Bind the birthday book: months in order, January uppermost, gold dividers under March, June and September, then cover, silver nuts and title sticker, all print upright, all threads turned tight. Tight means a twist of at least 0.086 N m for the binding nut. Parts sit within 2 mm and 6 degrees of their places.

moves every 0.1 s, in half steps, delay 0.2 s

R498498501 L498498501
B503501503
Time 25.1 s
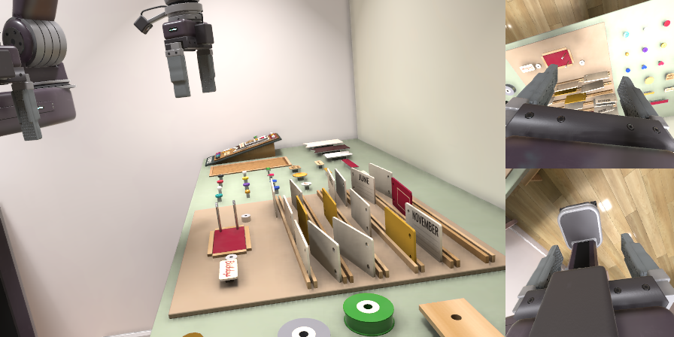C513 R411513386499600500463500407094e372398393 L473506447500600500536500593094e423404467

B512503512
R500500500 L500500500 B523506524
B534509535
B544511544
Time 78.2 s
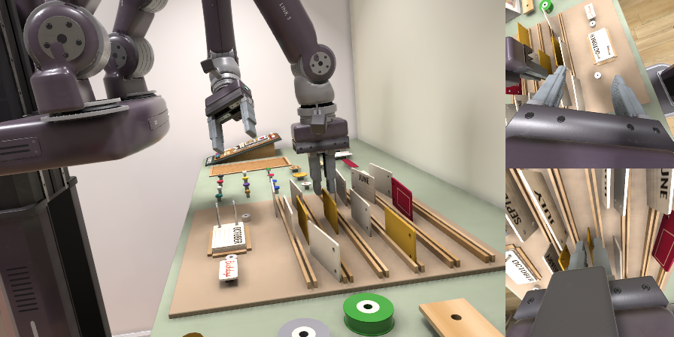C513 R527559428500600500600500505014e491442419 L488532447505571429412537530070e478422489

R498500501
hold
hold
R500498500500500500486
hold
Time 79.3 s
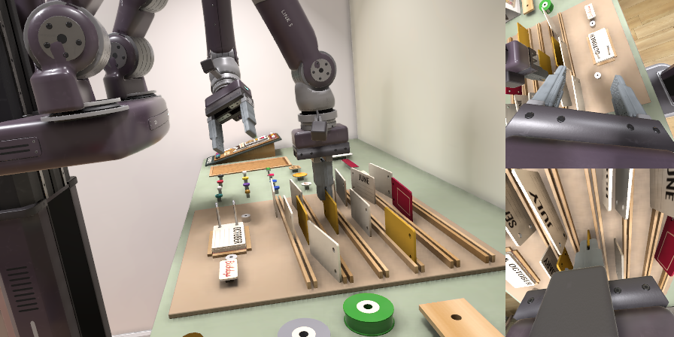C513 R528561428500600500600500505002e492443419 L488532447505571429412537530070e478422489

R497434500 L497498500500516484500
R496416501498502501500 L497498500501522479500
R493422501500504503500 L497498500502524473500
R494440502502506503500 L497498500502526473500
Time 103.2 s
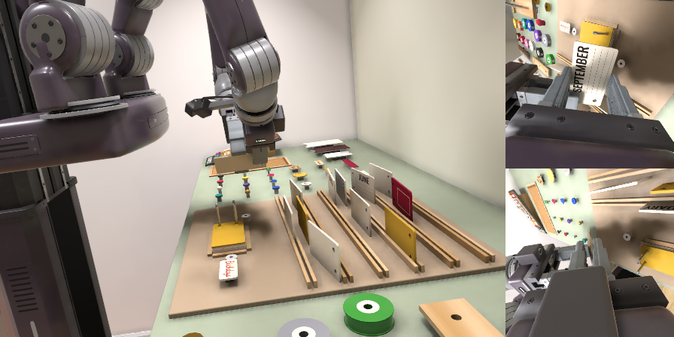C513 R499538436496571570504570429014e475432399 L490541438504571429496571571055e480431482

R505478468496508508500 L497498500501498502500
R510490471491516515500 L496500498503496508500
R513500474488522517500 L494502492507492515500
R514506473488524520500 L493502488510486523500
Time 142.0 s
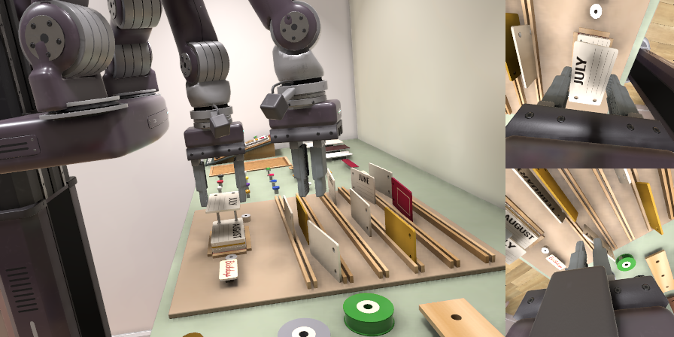C513 R518546391500600500594500465014e479430398 L483552413499600500400499494055e463435444

hold
hold
hold
hold
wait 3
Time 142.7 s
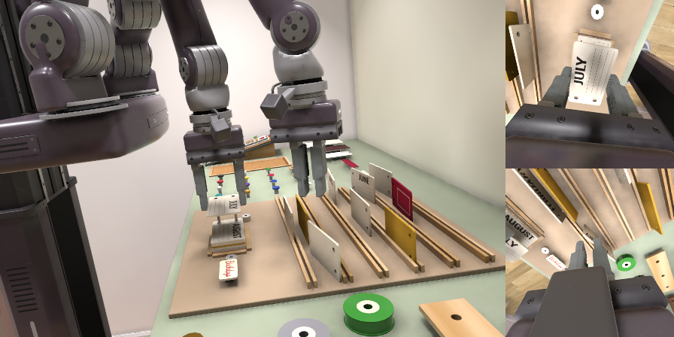C513 R518546391500600500594500465014e479430398 L483553413500600500400500493055e463436443

L498502504
L498510504
L498518501
L498526501
L498532501
L498536501
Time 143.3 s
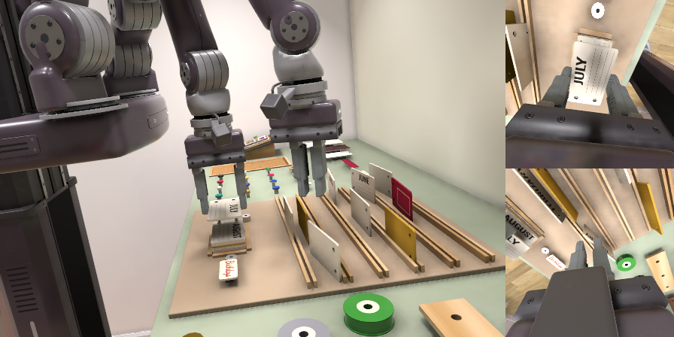C513 R518546391500600500594500465014e479430398 L483556413500600500400500493055e463438442

L497528502
L497516502
L498506501
L498502501500500500510
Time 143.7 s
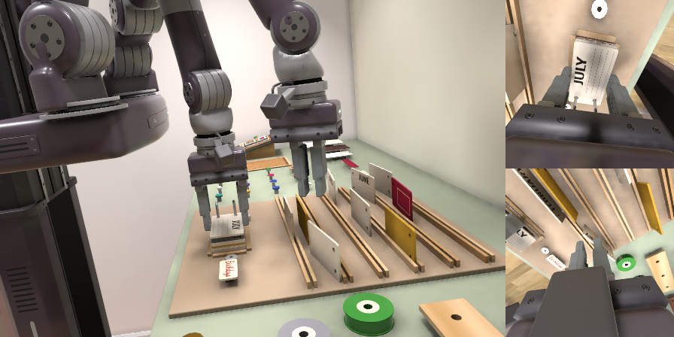C513 R518546391500600500594500465014e479430398 L483563414500600501400500493055e465443439

hold
hold
hold
hold
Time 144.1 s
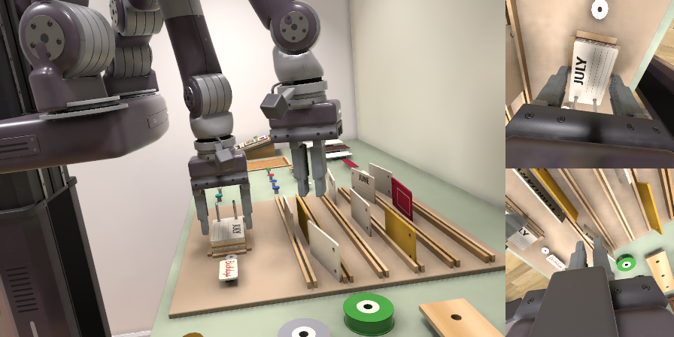C513 R518546391500600500594500465014e479430398 L483564413500600500400500493065e465444439

L498498501500500500492
hold
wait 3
L497484502
L497466502
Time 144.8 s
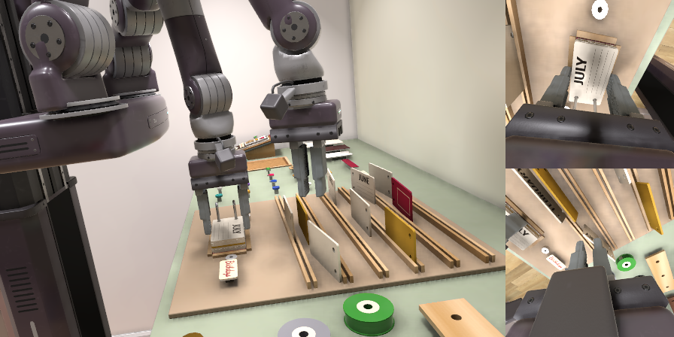C513 R518546391500600500594500465014e479430398 L483564413499600501400499493057e465444439

L498444504
R497498502 L498430507497502502513
R497498505 L499438518491508507500
R497498512500496500500 L501454530486512511500
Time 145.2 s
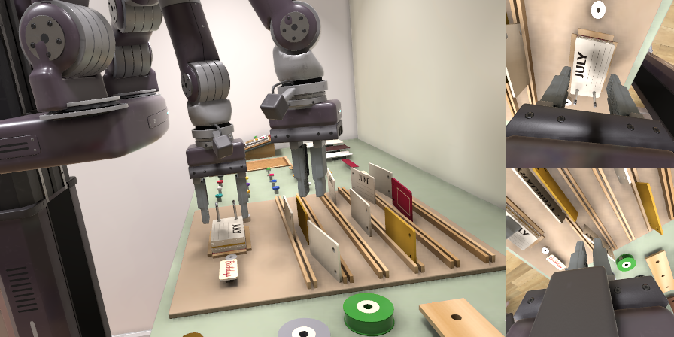C513 R518546391500600500594500465014e479430398 L483557414500600500400500493057e464439441

R496500539500488500500 L500466538479518512500
R493502565499478498500 L501474543473520511500
R490504587499472498500 L503476546469520509500
R489506598500468500500 L503478546468520505500
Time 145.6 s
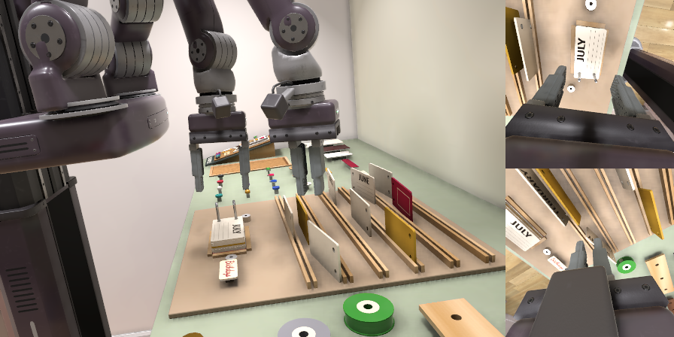C513 R517546395500600500595500469014e479430400 L483546419492599489400493503070e465428451

R489506598500466500500 L504478543466520499500
R490508590500468500500 L505478542467518493500
R492512570503476500500 L507478541466516489500e522490554
R495516548503484500500 L507478541466516486500e524494553
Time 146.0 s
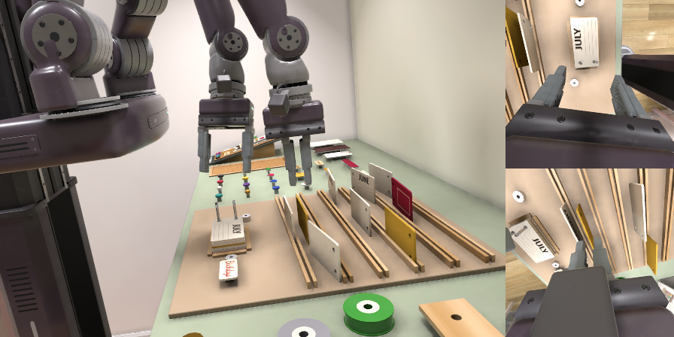C513 R515547414500600499600500492014e479430411 L484542429486593467402492519070e471423464

R497512525 L509480537469514481500e521496552
R497508510 L509480537471510477500e519498549
R497502502502498499500 L509478537473508476500e517500550
Re500500500 L507480535474508474500e511506550
